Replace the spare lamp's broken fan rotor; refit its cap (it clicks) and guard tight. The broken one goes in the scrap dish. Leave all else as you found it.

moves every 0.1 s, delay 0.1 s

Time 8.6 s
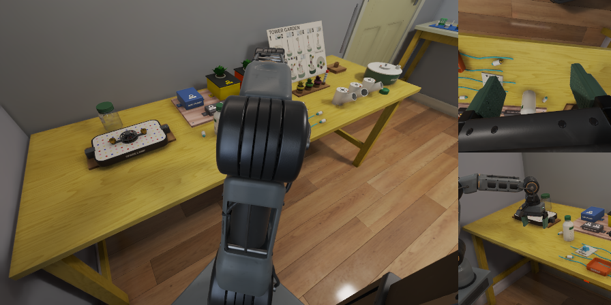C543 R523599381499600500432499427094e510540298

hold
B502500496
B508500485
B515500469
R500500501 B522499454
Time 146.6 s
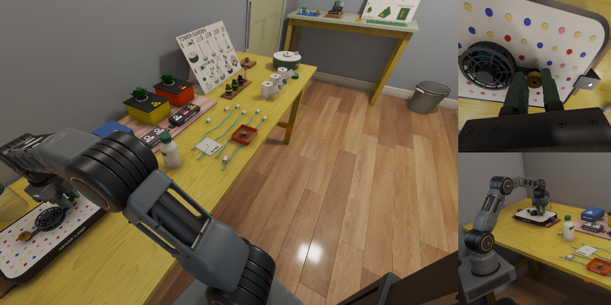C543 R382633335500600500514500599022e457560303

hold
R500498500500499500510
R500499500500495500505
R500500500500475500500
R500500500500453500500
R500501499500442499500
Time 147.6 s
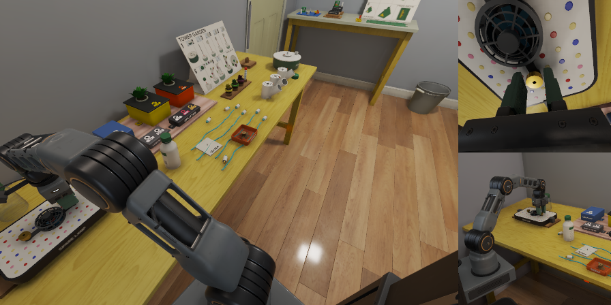C543 R381633335500600500422500562027e456561303

R500500500500440499500
R500501500500441500500
R500500500500440500500
R500500500500440499500
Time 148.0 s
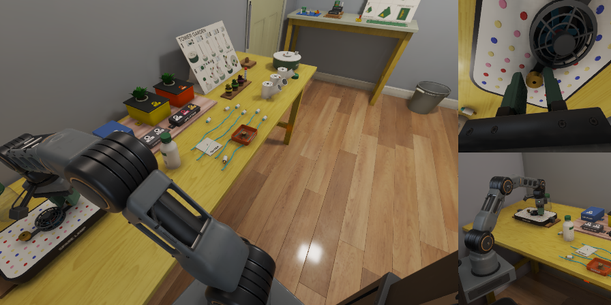C543 R382633335500600500403500478027e457560303

R500500500500440499500
R500500500500440500500
R500500500500440500500
R500500500500441499500
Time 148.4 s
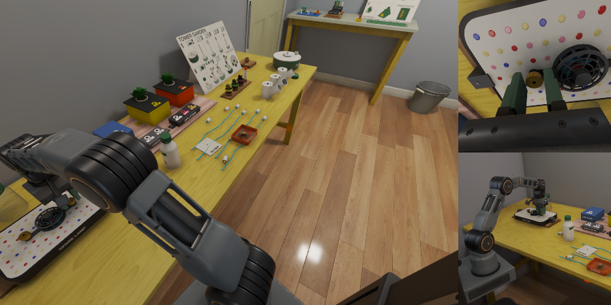C543 R382633335500600500458500409027e456561303

R500500500500440499500
R500500500500440500500
R500500500500440500500
R500500500501440500500
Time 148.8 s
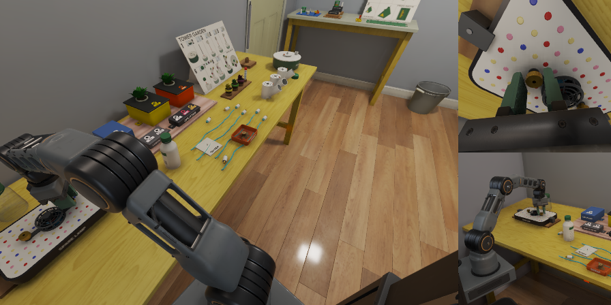C543 R381633335500600500544500410027e456561303

R500500500501441499500
R500500500500440499500
R500500500500440499500
R501500501500440500500
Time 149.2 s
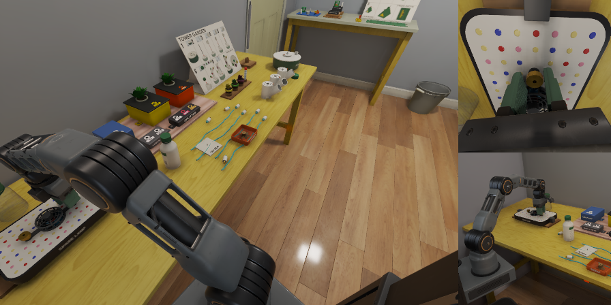C543 R381633335500600500598500479027e456561303

R500500500500440500500
R502500497500440499500
R501500498500444499500
R500500499500465499500
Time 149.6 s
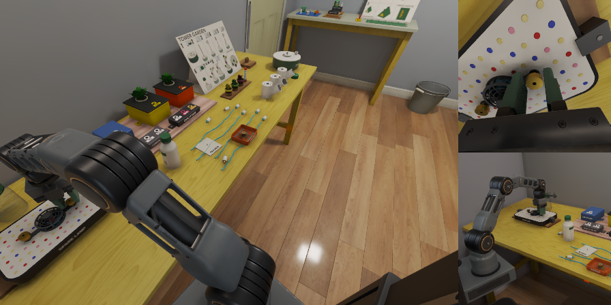C543 R382633335500600501577500563027e456560302

hold
R500500500499498500500
hold
hold
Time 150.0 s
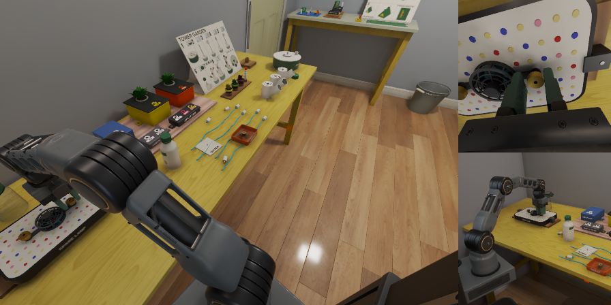C543 R382633335500600500554500584027e456561303

R500500500500501500492
R500500501500505500500
R500500501500525500500
R500500500500548501500
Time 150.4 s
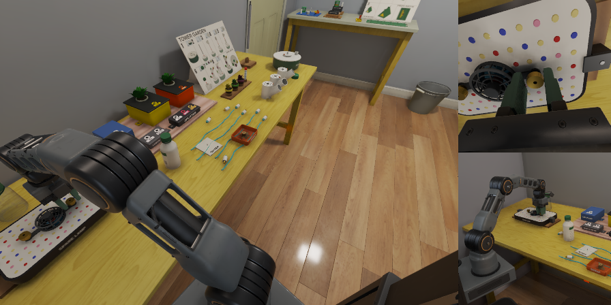C543 R382633335500600500557500582026e456561303

R500500500501558501500
R500500500500560500500
R500500500500560500496
R500500500500560501500
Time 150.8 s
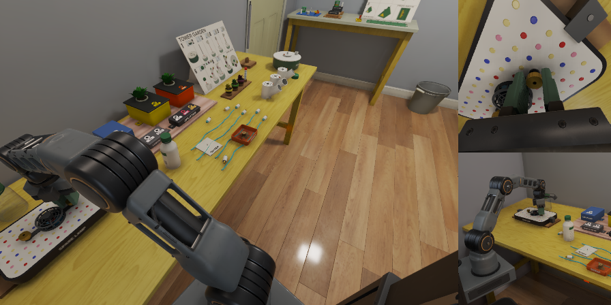C543 R382633335500600500598500518022e456561303

R500500500500559501500
R500500500500560501500
R500500500500560501500
R500500500500560501500
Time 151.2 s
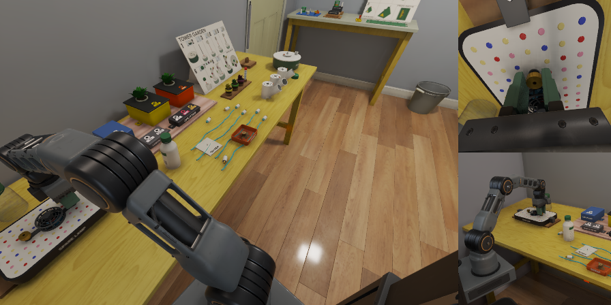C543 R382633335500600500575500434022e456561303

R500500500500560501500
R500500500500560501500
R500500500500559501500
R500500500500560500500
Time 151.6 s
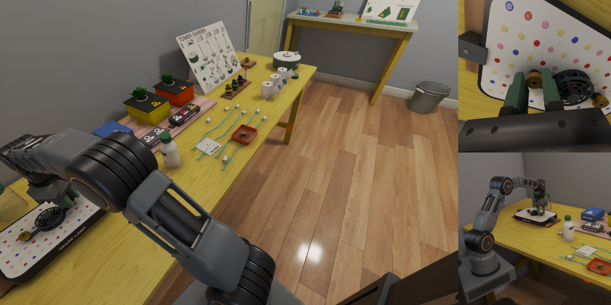C543 R382634335500600500495500400022e456561303

R500500500500560500500
R500500500500560501500
R500500500500560501500
R500500500500559501500
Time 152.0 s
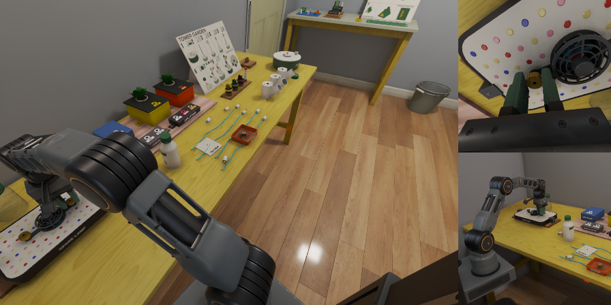C543 R382634335500600500419500442022e456561303

R500500500500560501500
R500500500500561501500
R500500500500560501500
R500500500500560501500
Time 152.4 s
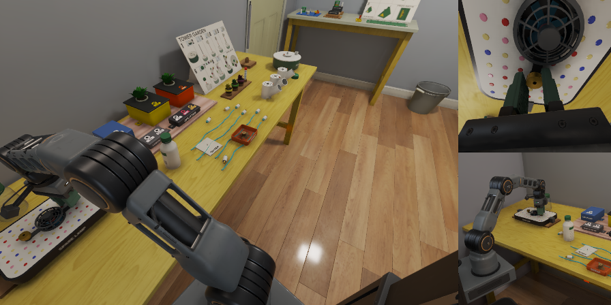C543 R382634335501600500404500527022e456561303

R500500500500560501500
R500500500500560501500
R500500500500559501500
R500500500500555501500
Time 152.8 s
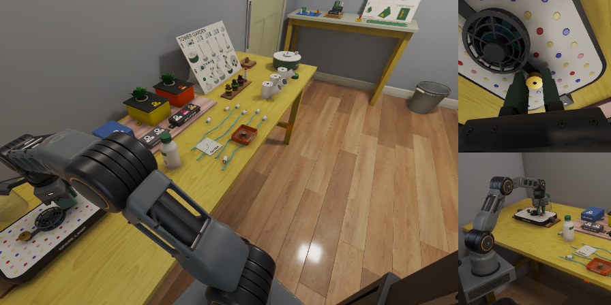C543 R382634335501600500462500592022e456561303

R500500500501535501500
hold
R500500500500502500500
hold
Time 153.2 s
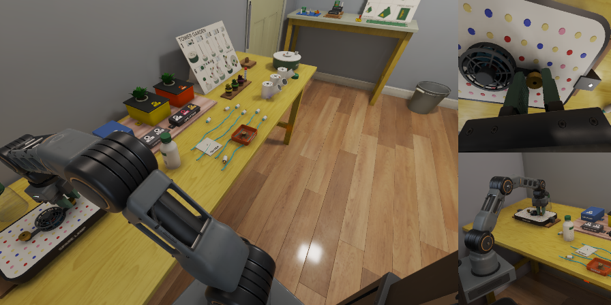C543 R382634335500600500514500599022e456561303

R500500500500500500510
R500499500500499500504
R500499500500495500500
R500498500500475500500
R500499498500452499500
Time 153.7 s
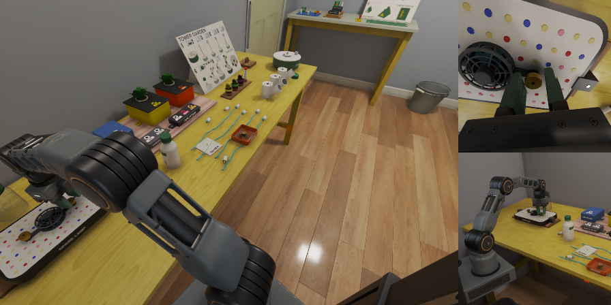C544 R381634336499600501507499600031e457561302

R502499496500440498500
R504502500500438498500
R501501500500438499500
R500499500500439499500
